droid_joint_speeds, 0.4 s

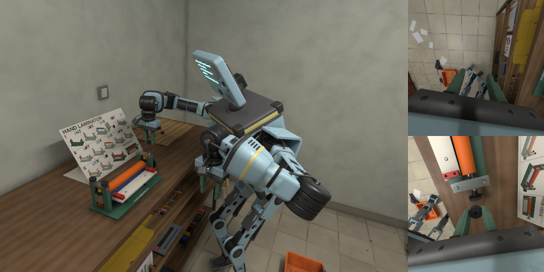R joints 123 41 -80 104 -81 102 19, 487 -194 184, 0 0 -100, 71 -71 0, 27. L joints 127 71 -75 123 108 -109 -94, 380 338 220, 0 0 -100, 51 -86 0, 48. Torso joints 413. Base. Camera 673 918 719, -37 -83 -41, -92 38 5

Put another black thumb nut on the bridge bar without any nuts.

[-0.02, -0.28, -0.01, -0.10, -0.04, -0.03, 0.19, 1.00, 0.00, 0.00, 0.00, 0.00, 0.00, 0.00, 0.00, 0.56, 0.000, 0.000, 0.000, 0.000]
